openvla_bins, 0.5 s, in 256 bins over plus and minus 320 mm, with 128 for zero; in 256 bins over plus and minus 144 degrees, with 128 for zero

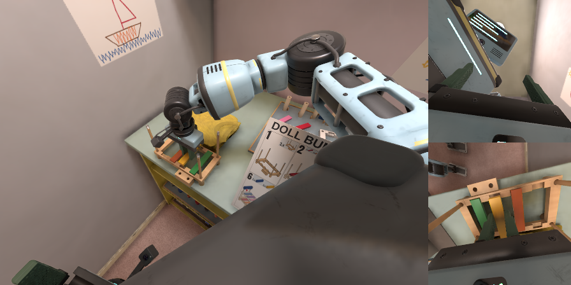R -89 40 592, 0 65 76, -83 -43 36, 21. L -145 165 180, 17 -71 -69, -93 -35 12, 110. Base. Head -30 50. Camera 549, 0 -64 -77

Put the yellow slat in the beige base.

128 131 131 128 128 128 0 128 128 128 128 128 128 255 128 128 128 128 128
